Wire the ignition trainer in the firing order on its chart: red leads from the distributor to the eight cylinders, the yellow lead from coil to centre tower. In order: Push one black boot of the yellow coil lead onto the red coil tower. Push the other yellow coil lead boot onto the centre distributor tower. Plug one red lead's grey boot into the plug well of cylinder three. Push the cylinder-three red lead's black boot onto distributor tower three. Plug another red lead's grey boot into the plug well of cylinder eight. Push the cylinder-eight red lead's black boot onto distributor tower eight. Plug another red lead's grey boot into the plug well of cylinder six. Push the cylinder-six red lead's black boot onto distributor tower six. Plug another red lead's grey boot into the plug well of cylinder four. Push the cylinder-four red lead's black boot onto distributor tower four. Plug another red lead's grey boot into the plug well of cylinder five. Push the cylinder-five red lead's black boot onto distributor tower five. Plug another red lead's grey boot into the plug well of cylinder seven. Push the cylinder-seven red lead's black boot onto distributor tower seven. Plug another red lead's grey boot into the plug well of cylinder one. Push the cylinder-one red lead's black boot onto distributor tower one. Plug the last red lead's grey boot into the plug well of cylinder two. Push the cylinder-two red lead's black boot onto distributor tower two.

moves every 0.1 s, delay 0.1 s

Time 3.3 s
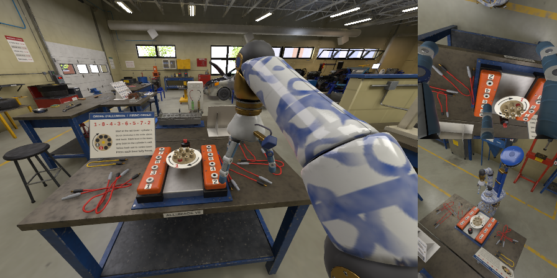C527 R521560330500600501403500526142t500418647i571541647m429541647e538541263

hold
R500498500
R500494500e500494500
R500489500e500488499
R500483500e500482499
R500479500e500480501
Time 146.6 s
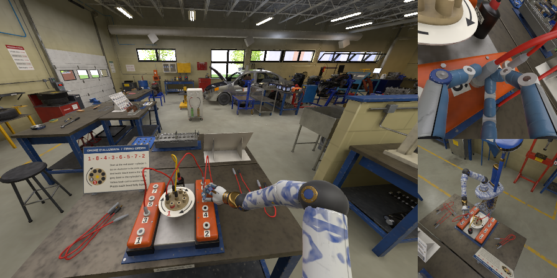C527 R493658393430540559562494578012t500481646i507510643m494509643e568574311

R499498501t500498500i501500500m498502500
R499497500t500498500i501501500m498502500
R500496499t500494500i511503502m492503502
R502495497t500493500i515504503m489503503
R506493494501500501500t500496500i517505503m489502503
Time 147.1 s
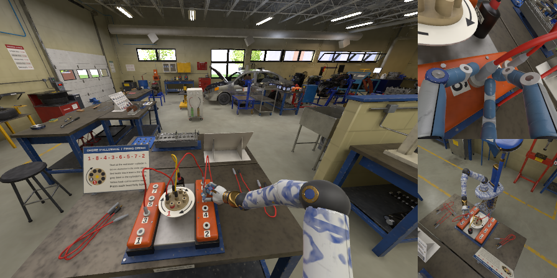C527 R494657392430541559562494578026t500475646i514513644m486511644e569573309

R510490492i514502502m492501502
R515485488501500501500i504500501e511489484
R517480486t500501501i499498501m497501501
R519477484
R519477484
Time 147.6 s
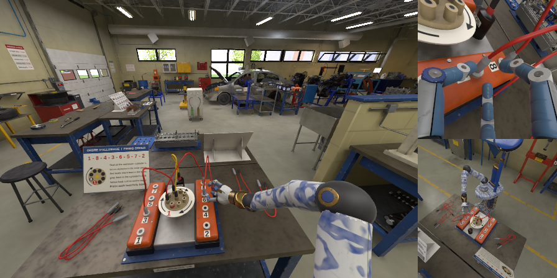C527 R500649387430539560563493578037t500474646i524514647m478513646e572567303

R519477484
R518478485
R511486490
hold
hold
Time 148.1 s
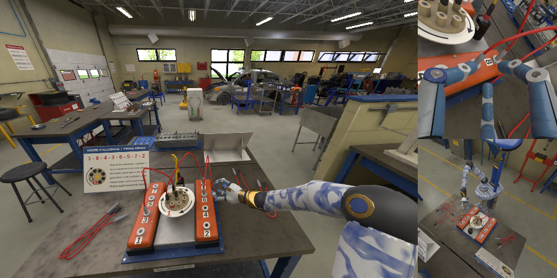C527 R508640380430539560563493578036t500474647i523513647m478513646e573558290

hold
R509518514498501496500t500499500i501500500m499500500
R516536528496501492500
R520546535491501496500
R519546533486500500500t500499500
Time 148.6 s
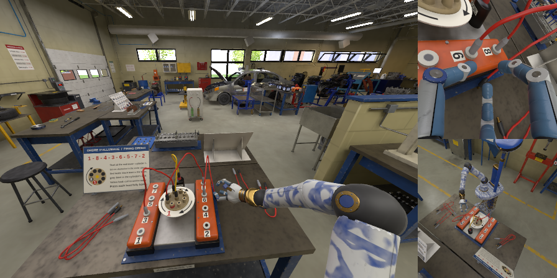C527 R513652389433547557563495578037t500474647i523513647m477513647e576566299

R518548529482498499500
R514547524481496496500
R508530514486497496500
R503511505
hold
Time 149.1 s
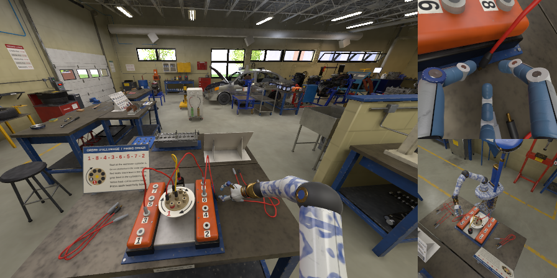C527 R519670399432561540559513580038t500473647i524513647m477513647e569578313

hold
R491506508497500497500
R482512515495500495500
R478515517495500495500
R482514513497500497500
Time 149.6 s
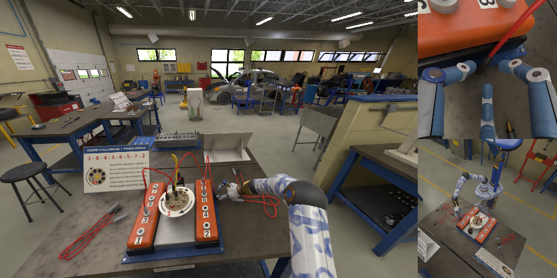C527 R514675404435567537560514579038t500473647i524513647m477513647e561582318

R488514508
R493514504
R495509502
hold
Rt500495502
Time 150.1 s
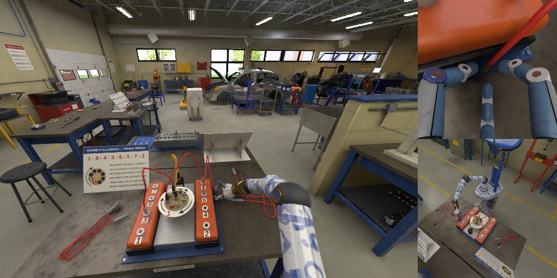C527 R510680407436568536560514579035t500476646i524513647m478513646e558586321

Rm498501501
Rt500499502i497499500m501499501
Rt500506501i492496500m506496501
Rt500510501i489494500m510494500
Rt500507500
Rt500505497i492495495m509495495
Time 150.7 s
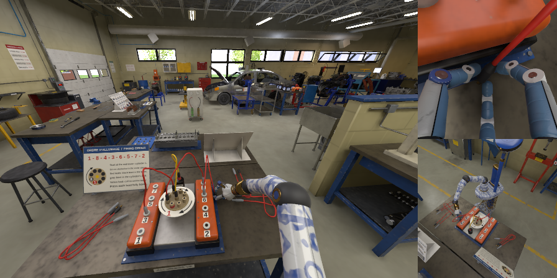C527 R510680406436568536560514579023t500483647i517510648m483510648e558586321

R499500500t500513492i481489487m519488487
Rt500516490i479488485m521486485
Ri485490490m517486488
R499500500t500516491i489491493m514486490
hold
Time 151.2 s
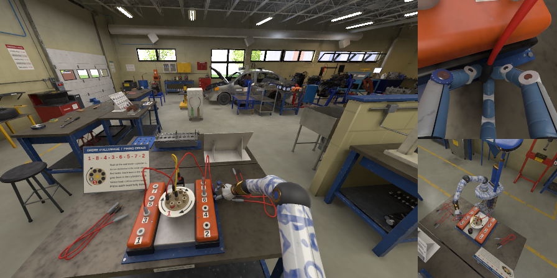C527 R510680406436568536560514579013t500484645i510507643m488509644e558586321

Ri491491494
hold
R499500501m513486490
hold
Rm512485491
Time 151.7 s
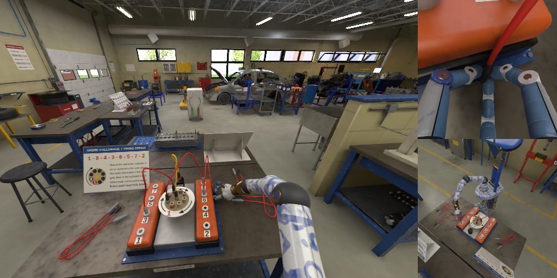C527 R509680407436568536560514579012t500485645i510506643m488508644e558587322

hold
Rt500516491i492491494
Rm511485490
Rt500515492i492492495m512487491
R500500499t500506497i497497498m505494497
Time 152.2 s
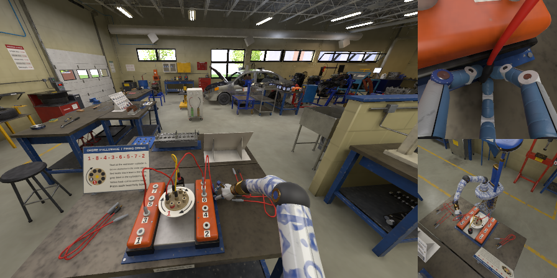C527 R509680407436568536560514579011t500484645i510506643m488507644e558587322

Rt500499500i500501500m500500501
Rt500499500i501501500m499501500
Rt500498500i501501500m498500500
Rt500498500i502500499m498500499
Rt500495500i505501500m496501500
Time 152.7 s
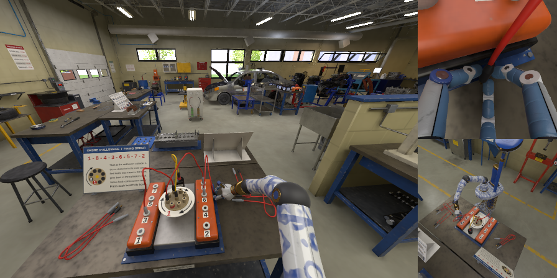C527 R510680406436568536560514579016t500483645i511509644m486510645e558586321

Rt500490502i510503502m492503501
Rt500488502i513505503m490504501
Rt500486503m494503502
Rt500486503i504502502m494503502
R498500499t500486504m493503502
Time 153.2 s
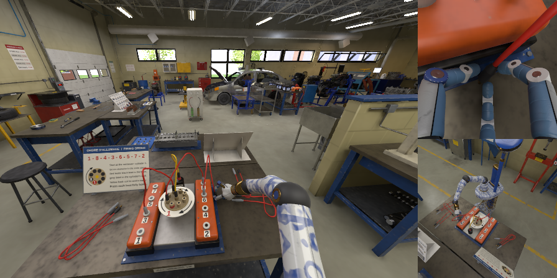C527 R510680407436568537560514579032t500478644i524513646m480512645e558586321

Rt500486504m493503502
Rt500485504i499500500m492503502
R497500498t500485504
R497500498t500484504m492503502
R497499498m492503502
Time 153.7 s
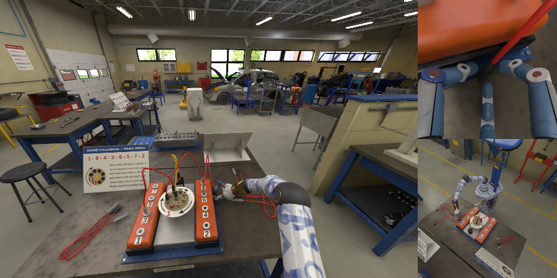C527 R511680407437568537560514579036t500475645i524514647m478513646e558586321

R500496496t500485504
R504492494500500502500t500485504
R509488492
R513485491500501502500m502499499
R515483491500501502500t500494501m505498499
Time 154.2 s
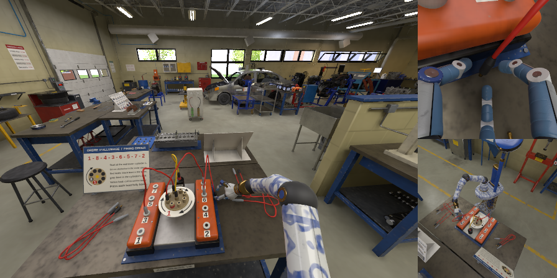C527 R515675404435567537560515578049t500461649i523514647m472515648e562582318

R516484492500501502500t500504499
R511489494t500511498
R505495497499500501500t500512498
Rt500508498
hold
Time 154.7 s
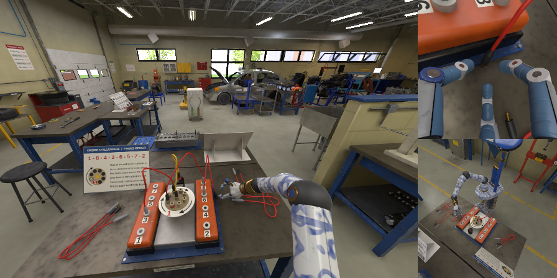C527 R519670401434566537561516578039t500472647i523514647m476514647e564578315

hold
hold
R490506508503499499500
R481513514505498499500
R479515515504498499500
R483514512503499499500
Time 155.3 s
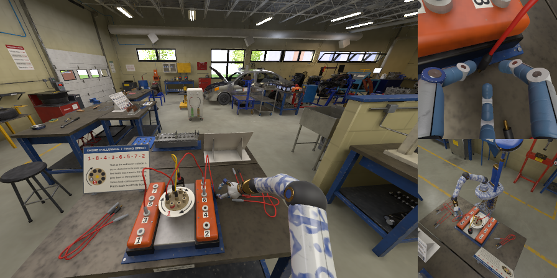C527 R515673404434565538560513579039t500473646i523514647m476514647e563582318

R488513508
R493514505
R496509502
hold
Rt500496502
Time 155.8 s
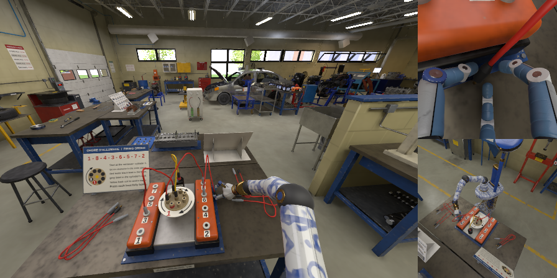C527 R510679408434564539559511580035t500476645i523514647m478513647e561588322

Rt500495502
Rt500498502i497498500m501498500
R497501500t500505501i492495500m506495500
Rt500510501i489494500m510494500
R497500500t500510501i489494500m509494500
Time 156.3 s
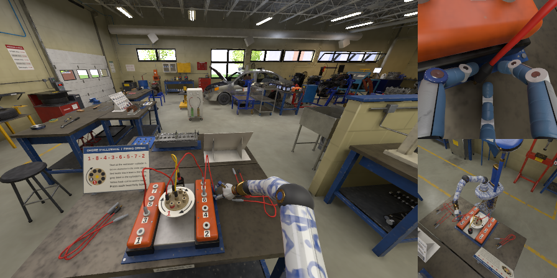C527 R510680408434564539559511580027t500480646i519511647m481511647e561588322

Rt500504498i492496496m508495496
Rt500511492i482489487m518488487
Rt500519486i473483478m527483478
Rt500516491i486489490m518486487
R500499500i496491496m507490494
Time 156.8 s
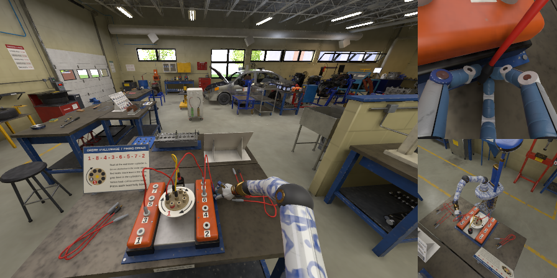C527 R510680408434564539559511580007t500483645i505507641m494507641e561588322

R500499500i497492497m504491496
Rt500516491
R499499500
Ri497491497m504489496
hold
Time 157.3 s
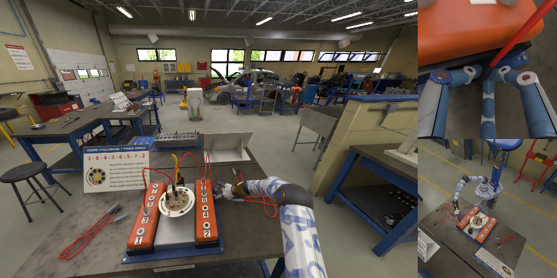C527 R509680408434564540559511580007t500483645i506506642m493506642e561588322

hold
Rt500517490i498490496m503488495
R501495499
R505484497501500499500t500518489i499490497
R508471494502500498500
